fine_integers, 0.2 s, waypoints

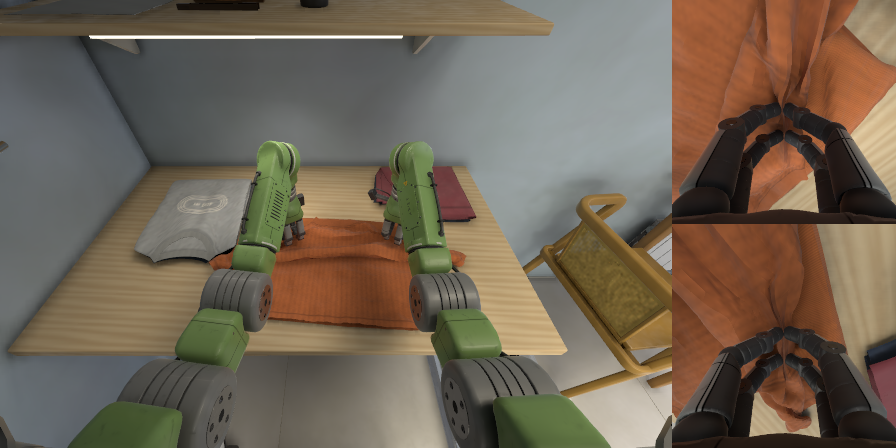R 651 -166 32, 0 0 -100, 88 -47 0, 0, tips 18 -7 147, 18 7 148, -18 8 148, -18 -8 148. L 650 127 32, 0 0 -100, 86 50 0, 0, tips 18 5 148, 18 -10 148, -18 -7 148, -18 7 148. Base. Head 0 46. Camera 116 0 636, 69 0 -72, 0 -100 0
65096,-16605,3163,-26884,-16209,-29,0,1829,-744,14743,1842,705,14837,-1842,809,14844,-1842,-831,14824,65019,12701,3198,-15659,-27209,-49,0,1845,543,14753,1842,-983,14796,-1842,-712,14774,-1842,743,14751,0,0,0,-9,7997

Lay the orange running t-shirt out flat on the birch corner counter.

65564,-16608,4343,-26905,-16217,-57,0,1837,2886,12091,1842,-4292,10444,-1842,-4369,10367,-1842,4240,10449,65377,12678,4289,-15672,-27208,-51,0,1843,-3165,12004,1842,4108,10532,-1842,4117,10556,-1842,-4058,10650,-17,0,0,-9,7993
